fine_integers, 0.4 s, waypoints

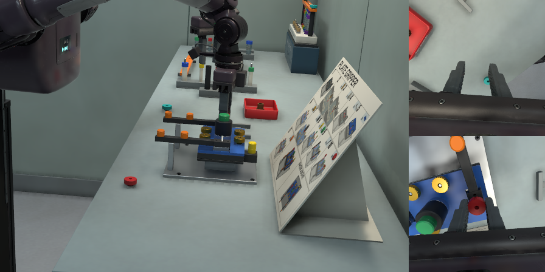R 522 28 103, 0 0 -100, 10 100 0, 25. L 441 304 182, 0 0 -100, -74 -67 0, 36. Base. Camera 653 -1411 525, -12 94 -32, 99 14 6
52217,2761,10335,1546,31356,2,2523,44072,30399,18200,-28741,12663,-4,3611,0,0,0

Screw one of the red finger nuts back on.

52154,2777,10310,14982,27625,69,0,44078,30358,18230,-28754,12666,54,3611,51,-46,4
